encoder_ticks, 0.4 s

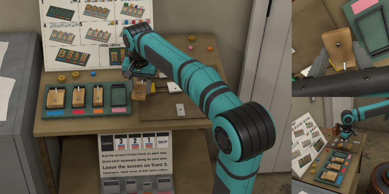R joints -6 -7 110 -1 77 39, 578 52 68, 0 -1 -100, 54 84 -1, 48. Camera -591 485 1211, 68 -26 -69, -37 -93 -1
1980,1970,3302,2042,2920,2490,48

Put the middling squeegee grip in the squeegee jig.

1908,2022,3272,2049,2893,2396,38
